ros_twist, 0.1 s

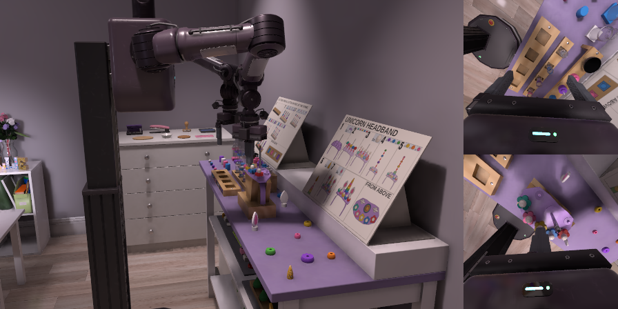R 377 -55 184, 1 0 -100, 71 -71 1, 0. L 382 305 183, 0 -1 -100, 87 50 0, 110. Base. Camera 57 -1337 514, 19 95 -23, 98 -20 -1

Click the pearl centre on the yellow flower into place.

right_twist: {linear: {x: 0.007, y: -0.022, z: 0.059}, angular: {x: 0.00, y: 0.00, z: 0.00}}
right_gripper: {position: 0.000}
left_twist: {linear: {x: 0.006, y: 0.003, z: -0.003}, angular: {x: 0.00, y: 0.00, z: 0.00}}
left_gripper: {position: 0.110}
cmd_vel: {linear: {x: 0.000, y: 0.000}, angular: {z: 0.00}}
